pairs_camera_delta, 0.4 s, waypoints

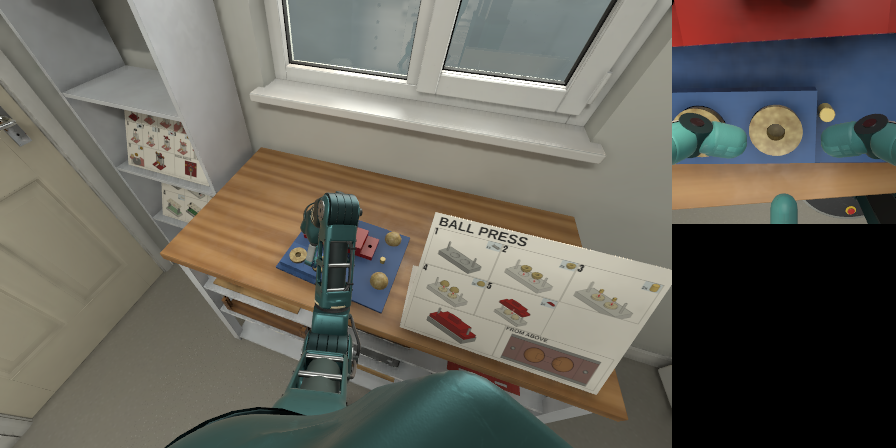R -31 70 733, 2 61 80, 55 66 -51, 53, tips 0 -34 139, 30 17 140, -30 17 140. Base. Head -45 49. Camera 688, 0 -66 -75

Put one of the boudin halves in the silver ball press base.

position x=-10 y=+32 z=+31 rotation rx=-4.0 ry=-1.3 rz=-0.4 grip=+1 thumb thumb_x=+0 thumb_y=+0 thumb_z=+0 index index_x=+0 index_y=+0 index_z=+0 middle middle_x=-1 middle_y=+0 middle_z=+0 | base forward=+0 left=+0 turn_left=+0.0 | head pan=+0.1 tilt=+0.0
